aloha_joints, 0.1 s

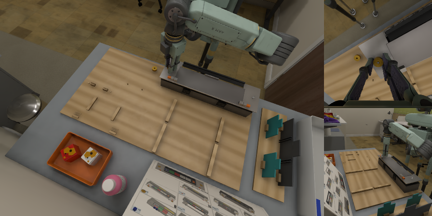R joints -58 105 53 136 52 102 130, 474 -74 107, 0 0 -100, 62 79 0, 24. Torso joints 601. Base. Camera 920 -16 624, -42 -7 -90, -24 97 4
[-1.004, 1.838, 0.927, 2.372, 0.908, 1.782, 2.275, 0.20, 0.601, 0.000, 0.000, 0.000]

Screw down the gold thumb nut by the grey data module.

[-0.956, 1.780, 0.908, 2.369, 0.924, 1.843, 2.734, 0.17, 0.601, 0.000, 0.000, 0.000]
